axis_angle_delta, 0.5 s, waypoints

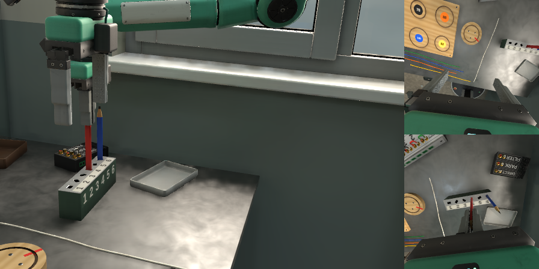R 703 -209 175, -1 0 -100, 0 -100 0, 6. L 593 55 283, 0 0 -100, 0 -100 0, 110. Camera 331 630 457, 15 -94 -32, -98 -18 6

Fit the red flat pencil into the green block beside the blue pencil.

right position: 0.0 0.0 -1.1; rotation: 0.73 -0.58 -0.36 0.2; gripper: 0.0
left position: 0.0 0.1 0.0
